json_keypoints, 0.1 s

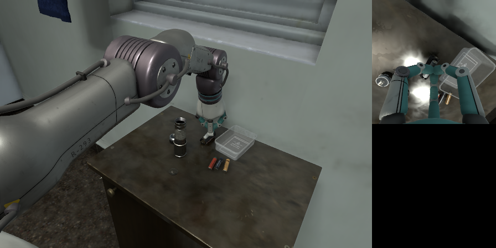R 622 -107 635, 25 -5 -97, -30 -95 -3, 0, tips 0 -8 112, 4 2 113, -7 4 112. Camera 58 -216 1060, 77 26 -58, 33 -94 2
{"arm": {"points": [592.3, -101.2, 751.2, 625.5, -97.4, 635.5, 619.4, -116.8, 634.9], "thumb": [0.0, -8.1, 112.0], "index": [4.2, 2.4, 112.5], "middle": [-6.7, 3.8, 112.0]}}

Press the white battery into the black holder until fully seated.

{"arm": {"points": [592.0, -100.9, 750.2, 625.1, -97.6, 634.4, 619.0, -116.6, 633.9], "thumb": [0.0, -4.3, 109.2], "index": [-0.6, -0.4, 108.9], "middle": [-2.1, 0.5, 108.5]}}
